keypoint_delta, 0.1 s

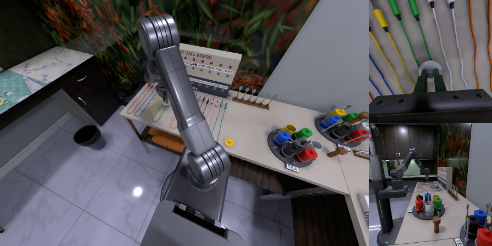R -138 662 654, 0 100 0, 83 0 -56, 14. Base. Camera 699, 0 82 57, 100 0 0

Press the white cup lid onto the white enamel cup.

R515473493505500496495500503 B500500500
